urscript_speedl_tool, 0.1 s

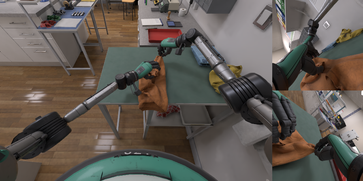R 171 431 605, -4 96 27, -81 -19 56, 0, tips 16 44 122, 21 58 125, 5 60 124, -12 54 122, -28 56 109. L 113 458 468, 64 64 43, -53 77 -37, 43, tips 15 -18 124, 20 -76 126, 4 -76 125, -13 -77 122, -27 -79 110. Base. Head 0 52. Camera 1415, 0 80 59, 100 0 0

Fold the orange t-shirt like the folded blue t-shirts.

speedl(in_tool([0.000, 0.000, 0.000, 0.00, 0.00, 0.00]), a=5) # right
rq_move(255) # right
set_thumb([0.000, 0.000, 0.000]) # right
set_index([0.000, 0.000, 0.000]) # right
set_middle([0.000, 0.000, 0.000]) # right
set_ring([0.000, 0.000, 0.000]) # right
set_little([0.000, 0.000, 0.000]) # right
speedl(in_tool([0.008, -0.031, 0.044, 0.00, 0.00, 0.00]), a=5) # left
rq_move(139) # left
set_thumb([0.000, 0.000, 0.000]) # left
set_index([0.000, 0.000, 0.000]) # left
set_middle([0.000, 0.000, 0.000]) # left
set_ring([0.000, 0.000, 0.000]) # left
set_little([0.000, 0.000, 0.000]) # left
set_base([0.000, 0.000, 0.00])
set_head([0.00, 0.00])
